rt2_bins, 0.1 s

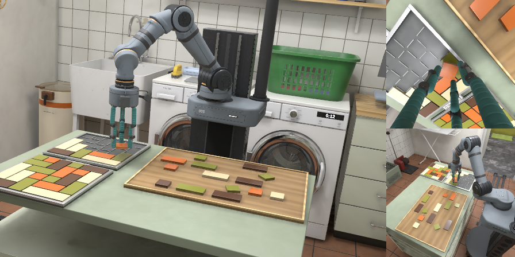R 504 -207 65, 0 0 -100, 1 100 0, 48. Camera 1891 456 573, -92 -27 -27, -31 95 9

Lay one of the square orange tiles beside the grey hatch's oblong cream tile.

0 127 114 128 127 128 114 177
